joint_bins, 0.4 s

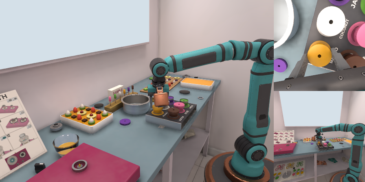R joints -52 -1 103 -8 79 -82, 442 433 89, 10 -10 -99, -71 -71 0, 60. Base. Camera -202 1181 524, 69 -64 -33, -68 -73 -2

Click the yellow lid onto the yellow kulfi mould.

128 127 123 129 133 127 165 128 128 128
